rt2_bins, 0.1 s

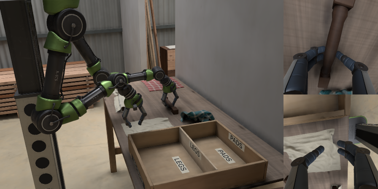R 340 -150 106, 0 0 -100, -100 4 0, 33, tips 0 -26 145, 12 25 147, -12 25 147. L 660 198 22, 5 1 -100, 100 7 5, 25, tips 0 20 145, 12 -21 147, -12 -24 146. Base. Camera 96 -1283 685, 23 91 -35, 96 -26 -4

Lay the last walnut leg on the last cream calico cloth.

0 128 128 128 128 128 128 188 128 128 128 128 128 128 128 128 128 128 128 130 128 128 128 234 128 128 128 128 128 128 128 128 128 128 128 128
